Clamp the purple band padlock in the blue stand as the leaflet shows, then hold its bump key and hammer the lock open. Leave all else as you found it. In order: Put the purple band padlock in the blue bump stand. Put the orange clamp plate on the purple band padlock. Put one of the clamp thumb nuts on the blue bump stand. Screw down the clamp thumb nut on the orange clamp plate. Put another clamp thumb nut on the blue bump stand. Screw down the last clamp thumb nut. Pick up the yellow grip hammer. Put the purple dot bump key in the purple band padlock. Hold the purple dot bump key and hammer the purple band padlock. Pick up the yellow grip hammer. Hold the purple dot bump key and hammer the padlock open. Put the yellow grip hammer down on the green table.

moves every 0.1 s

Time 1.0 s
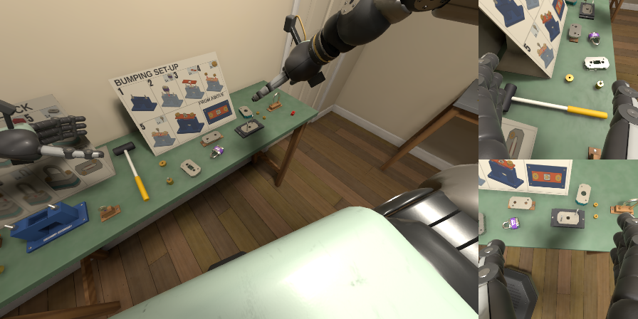C552 R527557365459575553573491568126t500425645i523574647m500574647r477574647e623511295 L396578330561550562570503429126t500576645i523426647m500426647r477426647e359567215 E478552

R501499499 L501499499
E510498
E534494
E568487
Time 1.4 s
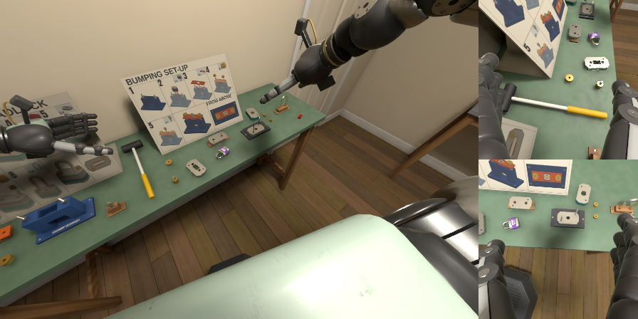C551 R538558363464575556578491562126t500425645i523574647m500574647r477574647e628511285 L404579338566550557564503423126t500576645i523426647m500426647r477426647e358567225 E483551

E599482
E618478
E620478
E605480
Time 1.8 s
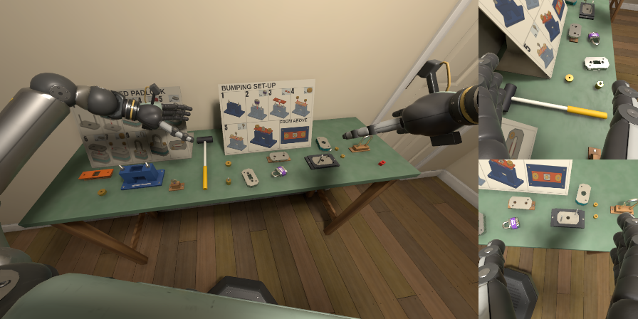C546 R594559329494575566598491518126t500425645i523574647m500574647r477574647e637512218 L465580370585550519521503402126t500576645i523426647m500426647r477426647e372568292 E511546

E574486
hold
hold
hold
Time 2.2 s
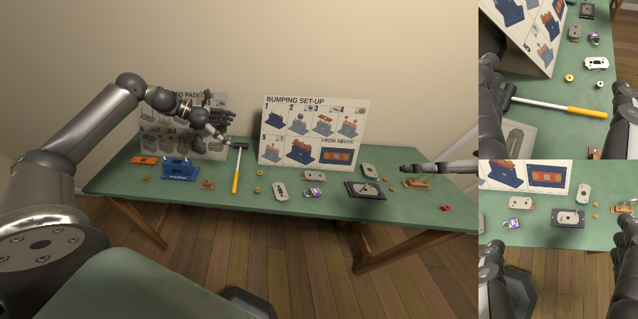C544 R611560309507575566600491499126t500425645i523574647m500574647r477574647e632513192 L492581374587550503502503400126t500576645i523426647m500426647r477426647e386569315 E522544

hold
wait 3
R500498499 L499498499
R500495499e500495501 L500495499e501496501
R499490499e500490501 L500490499e501491501
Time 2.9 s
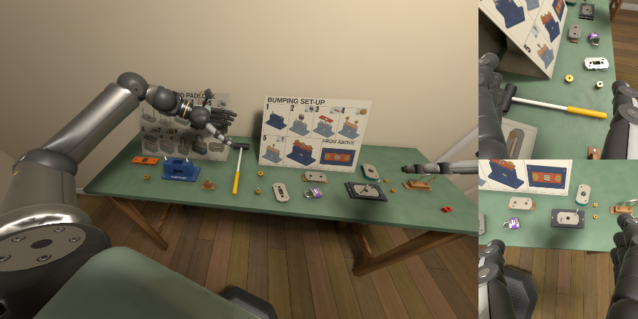C544 R612560308507575566600491499126t500425645i523574647m500574647r477574647e632514191 L493581374587550502501503400126t500576645i523426647m500426647r477426647e386570316 E522544

R499485498e500484501 L500484499e501485501
R500481498e500481501 L499480498e501482501
R500477499e499478501 L500477498e502481502
R500475499e498477501 L500475499e502480503
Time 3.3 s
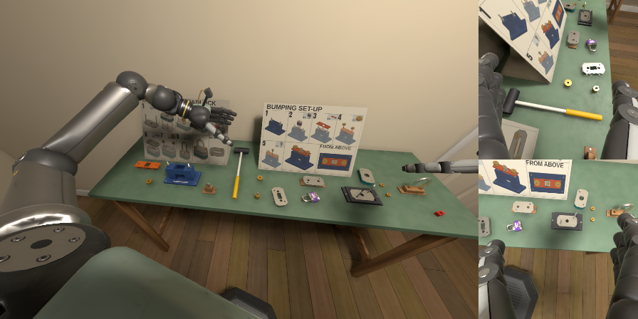C544 R612558308507575566600491499126t500425645i523574647m500574647r477574647e632514191 L493580374587550503501503400126t500576645i523426647m500426647r477426647e386570316 E522544

R500477499e499478501 L500476499e502481502
R500480499e500480501 L499479499e501481501
R500482499e501481501 L500482499e501482501
R500481498e500480501 L500481499e501482501
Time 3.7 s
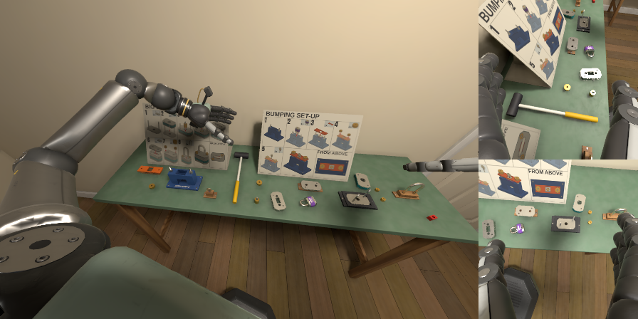C544 R612558308507575566600491499126t500425645i523574647m500574647r477574647e631513191 L492579374587550503501503400126t500576645i523426647m500426647r477426647e386570316 E522544

R500480498e500480501 L500480499e501481501
R499481499e500480501 L500481498e501481501
R499482499e500481502 L500482498e501482501
R500481499e500480501 L499481499e501482501
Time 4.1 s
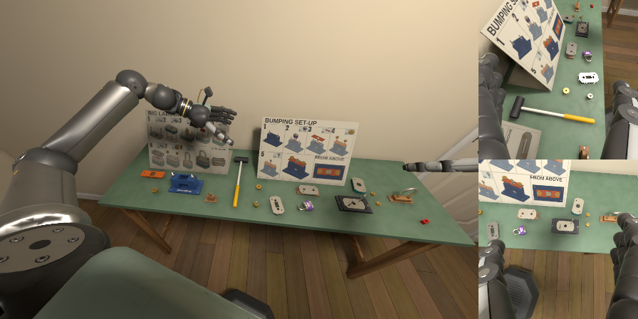C544 R611558308507575566600491499126t500425645i523574647m500574647r477574647e631513191 L493579374587550502501503400126t500576645i523426647m500426647r477426647e386569316 E522544

R500479498e500480501 L499479499e502482501
R500478498e500479501 L500479499e501481501
R500478499e500479501 L500479498e501480501
R500481499e500480502 L500480498e501481501
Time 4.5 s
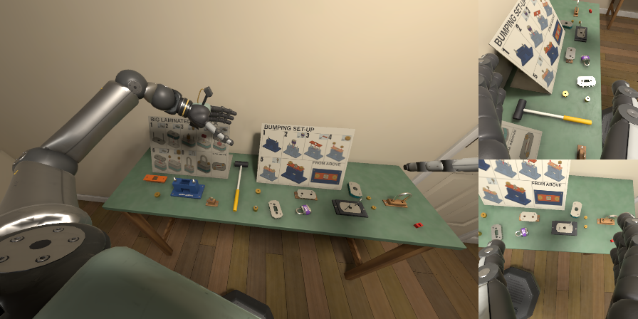C544 R612558308507575566600491499126t500425645i523574647m500574647r477574647e631513191 L492579374587550503501503400126t500576645i523426647m500426647r477426647e386570316 E522544

R500482499e500480501 L500480499e501481501
R500481498e500480501 L500480499e502482501
R500479498e500479501 L500479499e501481501
R499480498e500480502 L500481498e501481501
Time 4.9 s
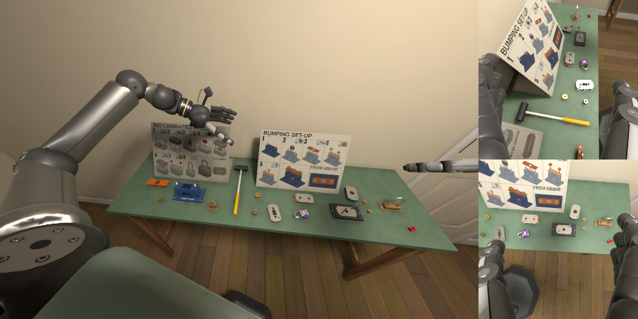C544 R612558308507575566600491499126t500425645i523574647m500574647r477574647e631513191 L493579374587550503501503400126t500576645i523426647m500426647r477426647e386570316 E522544

R499480499e500479502 L499480498e501481501
R500480499e500479502 L499480499e501481501
R500479499e500479501 L500479499e502480501
R500479498e500479501 L500479499e502481501
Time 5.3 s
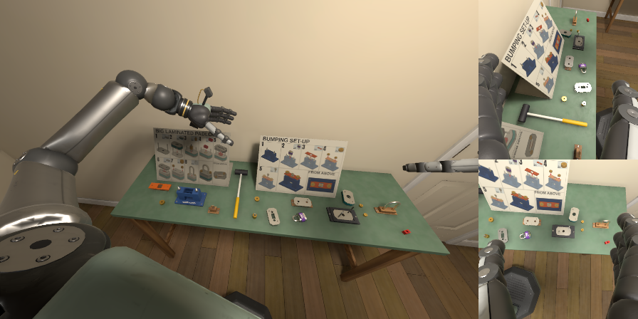C544 R612558308507575566600491499126t500425645i523574647m500574647r477574647e632513191 L492579374587550503501503400126t500576645i523426647m500426647r477426647e386570316 E522544

R500481498e501479501 L500480498e501480501
R500486499e502482502 L500485498e500482499
R500490499e501488502 L500490498e500488500
Re500495501
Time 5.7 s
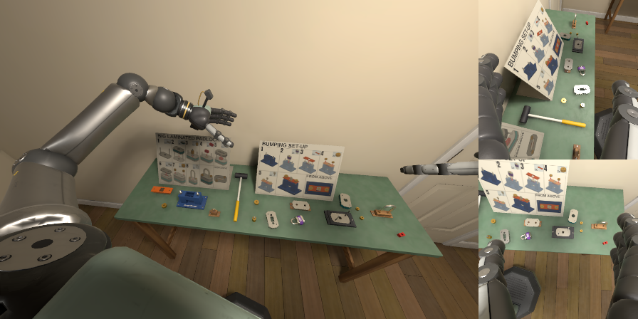C544 R612560308507575566600491499126t500425645i523574647m500574647r477574647e632513191 L493581374587550502501503400126t500576645i523426647m500426647r477426647e386569316 E522544

hold
hold
L499498499
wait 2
B501505503
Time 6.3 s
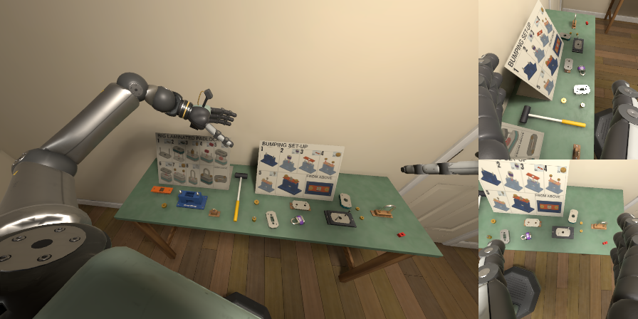C544 R612560308507575566600491499126t500425645i523574647m500574647r477574647e632513191 L492581374587550503501503400126t500576645i523426647m500426647r477426647e386569316 E522544

B502514508
B503526514
R493498502 B505536520
B506546526
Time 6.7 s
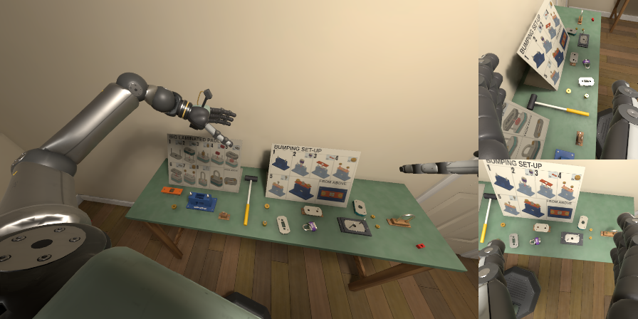C544 R611560309507575566600491499126t500425645i523574647m500574647r477574647e632513190 L491581374587550503501503400126t500576645i523426647m500426647r477426647e387569316 E522544

B507552530
B507558534
B507561535
B507564537
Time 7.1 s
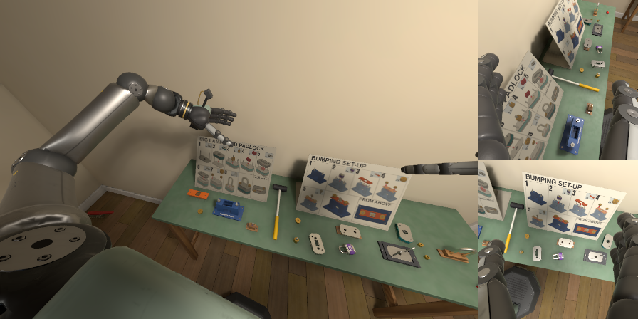C544 R611560308507575566600491499126t500425645i523574647m500574647r477574647e634513187 L492581374587550503501503400126t500576645i523426647m500426647r477426647e390569315 E522544

B507563536
B507560535
B507557533
B507551529
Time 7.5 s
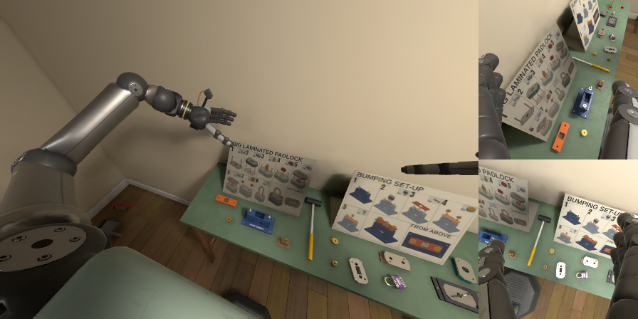C544 R612560308508575566600491499126t500425645i523574647m500574647r477574647e635513187 L492581374587549502501503400126t500576645i523426647m500426647r477426647e390569314 E522544

B506542524
B504533520
B503522513
B502511506
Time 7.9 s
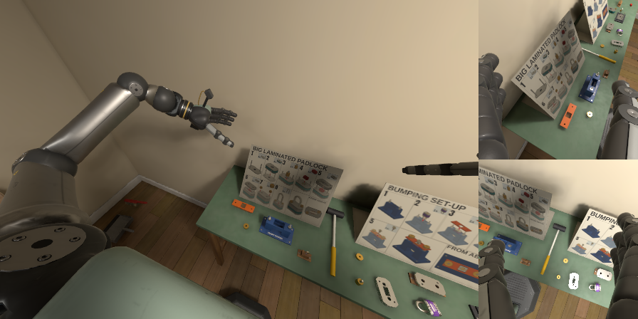C544 R612559308508575566600491499126t500425645i523574647m500574647r477574647e634514189 L493581373587549502501503400126t500576645i523426647m500426647r477426647e388569314 E522544

hold
hold
hold
hold
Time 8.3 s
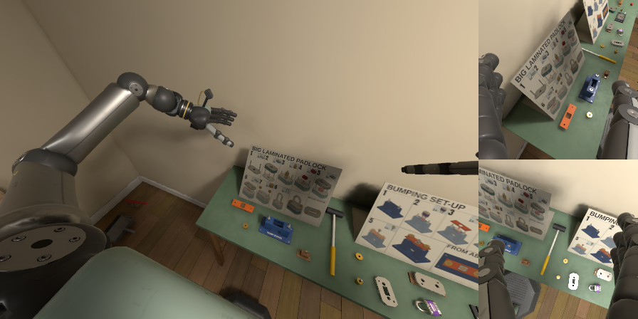C544 R611560308507575566600491499126t500425645i523574647m500574647r477574647e631513191 L492581374587550503501503400126t500576645i523426647m500426647r477426647e385569316 E522544

hold
hold
hold
hold
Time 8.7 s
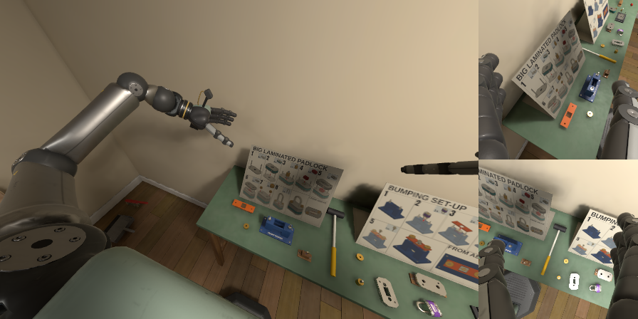C544 R612560308507575566600491499126t500425645i523574647m500574647r477574647e632513191 L492581374587550502501503400126t500576645i523426647m500426647r477426647e386569315 E522544

hold
hold
E490504
E465513
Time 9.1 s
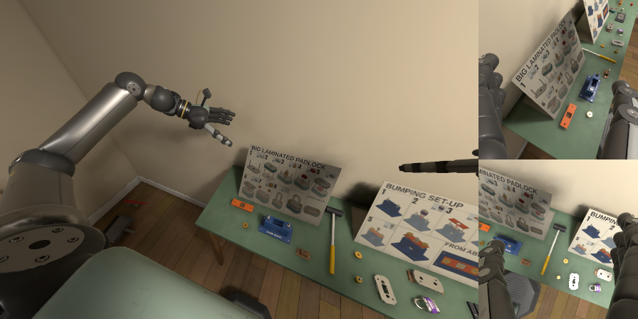C544 R610560311506575566600491501126t500425645i523574647m500574647r477574647e633513194 L489581374587550504503503400126t500576645i523426647m500426647r477426647e384569313 E521544

E432525
E403536
E388542
E391541
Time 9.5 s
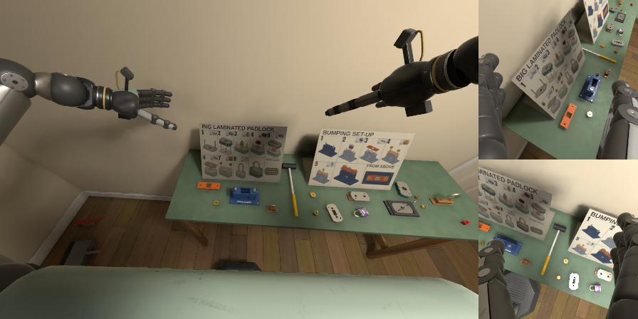C553 R570557349480575563591491540126t500425645i523574647m500574647r477574647e637510250 L435578360578550538542503409126t500576645i523426647m500426647r477426647e361566263 E498553

E412533
E446521
hold
hold
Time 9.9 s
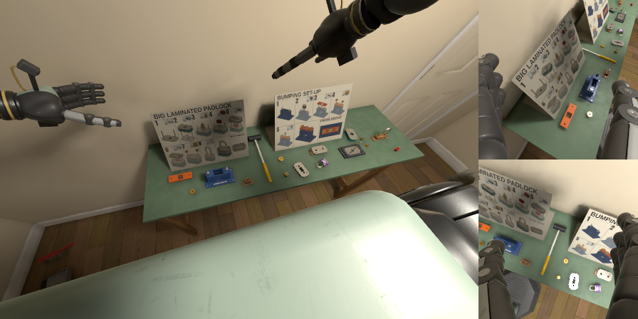C558 R541555364465575557579491560126t500425645i523574647m500574647r477574647e629509284 L406576342567550555563503422126t500576645i523426647m500426647r477426647e358565230 E484558

hold
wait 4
Ri500506498r500506498
Ri500516492r500516492
Ri500516492r500516492
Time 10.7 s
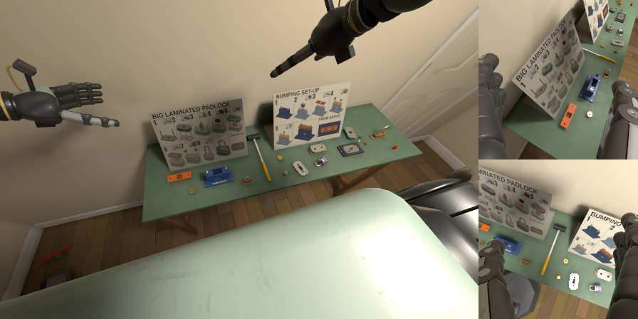C558 R540555364465575556579491561126t500425645i523580644m500574647r477580644e628509284 L406576341567550556563503422126t500576645i523426647m500426647r477426647e358565230 E484558

Ri500521486r500521486
Ri500515489r500515489
Ri500511491r500511491
hold
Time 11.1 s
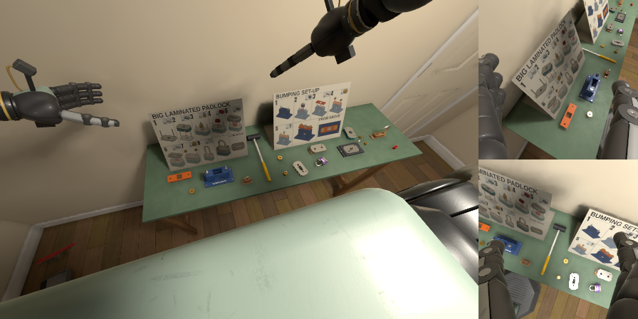C558 R540555364465575556579491561126t500424645i523600631m500574647r477600631e628509284 L406576341567550556563503422126t500576645i523426647m500426647r477426647e358565230 E484558

hold
hold
Li500495498r500495498
Li500485492r500485492
Li500483491r500483491
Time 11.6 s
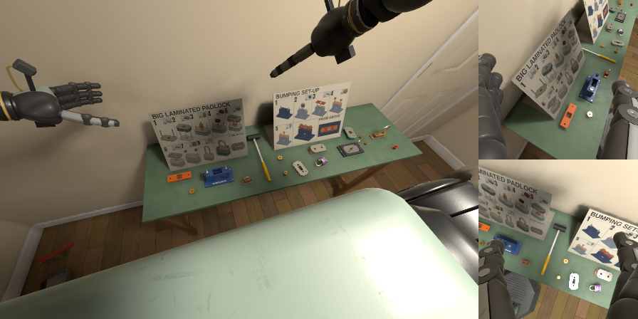C558 R540555364465575556579491561126t500424645i523602629m500574647r477602629e628509284 L406576341567550556563503422126t500576645i523421644m500426647r477421644e358565230 E484558

Li500478486r500478486
Li500484489r500484489
Li500490492r500490492
hold
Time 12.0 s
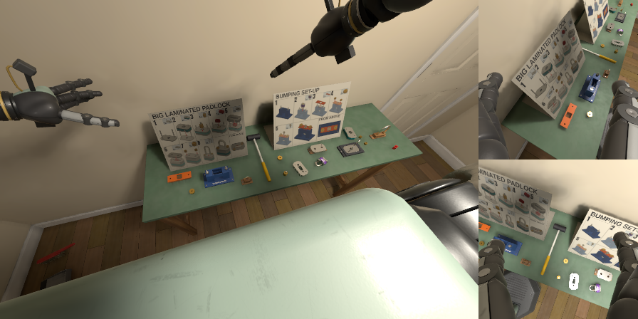C558 R540555364465575556579491561126t500424645i523602629m500574647r477602629e628509284 L406576341567550556563503422126t500576645i523399631m500426647r477399631e358565230 E484558

hold
R508508501498504501500t500502500m500498500 L502504498503504503500t500498500i500499499m500502500r500499499
R516518503495508502500t500505500m500495500 L504510498507509506500t500494500m500506500
R524528505493512503500t500508500m500492500 L505515499510513508500t500491500m500509500
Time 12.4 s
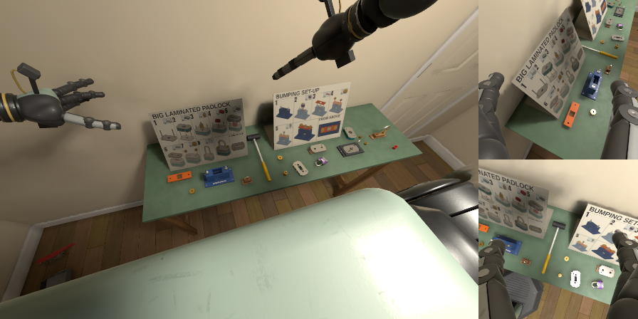C558 R543559365467576556582494556126t500427645i523602629m500571647r477602629e630511285 L406579341568550554558509419126t500573645i523398629m500429647r477398629e359565230 E484558

R531534507491515504500t500510500m500490500 L506518499512516510500t500490500m500510500
R536541508490518504500t500510500m500490500 L508522498515520513500t500490500m500510500
R539547507490520504500t500509500m500490500 L509525498517522514500t500492500m500510500
R540550504490521504500t500507499m500490499 L509527497518523514500t500493500m500510500
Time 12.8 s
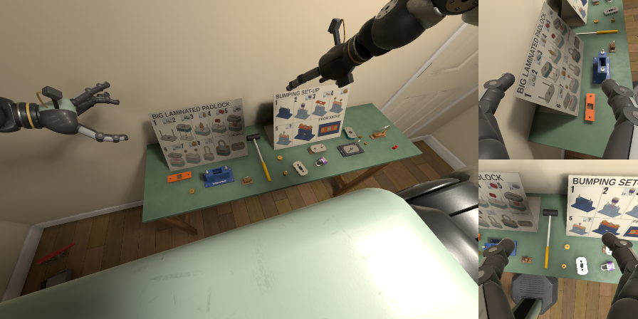C558 R558577368476582551594507534102t500438646i523602629m500558647r477602629e634522286 L409588341573552545529536411102t500561646i523398629m500442647r477398629e359567234 E484558

R539550502491522504500t500506499m500489499 L508527497518523514500t500494500m500511500
R538550499492523503500t500506500m500489500e507540503 L508528497518523514500t500494499m500511500
R537551498493524502500t500507500m500489500 L508527497519523514500t500493499m500511500
R536553496493525502500t500508500m500489500 L508528497519524514500t500492499m500511500
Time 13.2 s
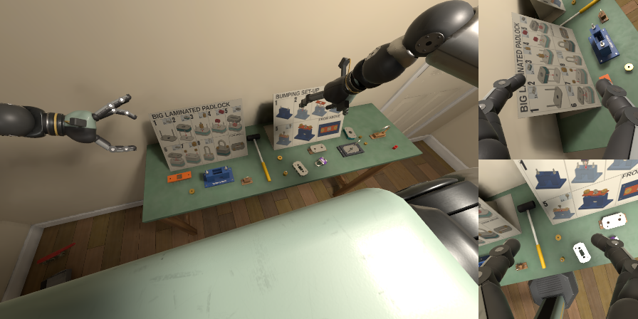C558 R574601368488588546599514499082t500445645i523603629m500545647r477603629e637542287 L413601340576556533488562422081t500554645i523398629m500455647r477398629e360568240 E484558

R535552494494524501500t500509500m500495500 L507527497518524514500t500492500m500512500e503494518
R534552492494524500500t500509499m500495500e501519497 L507527497518524514500t500491500m500505500e503492517
R533553491494525500500t500509499m500496500e500495500 L506527497518523513500t500491500m500505500e503495517
R532554490494526499500t500509500 L506528497517524513500t500491500e506499519
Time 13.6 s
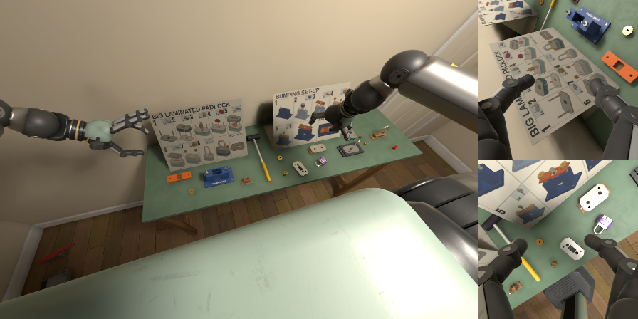C558 R589625366502592539591514462065t500455645i523603629m500538646r477603629e638552286 L415614338574564522451573452063t500545645i523398629m500464647r477398629e362566247 E484558

R531554490494526499500t500498500 L505527498517525513500t500491500e507499520
R530553491494526498500t500503500i500498502m500490499r500498502e477444539 L505527499517525513500t500496500e506494519
R527552491494526498500t500501500i500500501m500499500r500500501e464449553 L505527499517525513500t500495500e505492517
R522547492495523498500t500505500e462475552 L504526500517525513500t500499499m500503499
